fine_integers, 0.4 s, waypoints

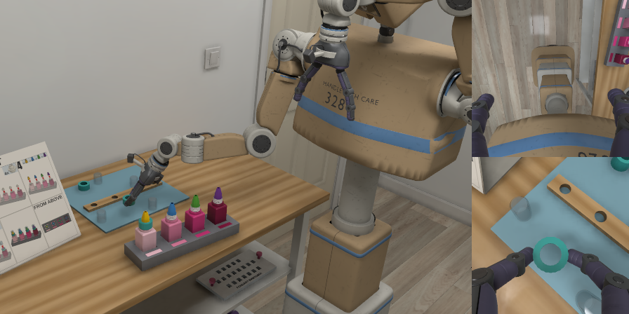R 393 -574 72, 34 -42 -84, -77 -64 0, 33, tips 0 -25 146, 0 25 146. L 283 19 549, 0 0 -100, 0 -100 0, 126, tips 0 75 146, 0 -74 147. Base. Camera 1281 675 973, -66 -61 -44, -70 71 7
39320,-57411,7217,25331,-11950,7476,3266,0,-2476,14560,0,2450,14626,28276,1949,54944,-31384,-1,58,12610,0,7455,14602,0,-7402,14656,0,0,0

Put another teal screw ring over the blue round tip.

37122,-44111,14740,28083,-6720,8337,1820,0,-1606,14288,0,1175,14246,28276,1922,54937,-31391,1,30,12610,0,7455,14602,0,-7402,14656,11,0,0
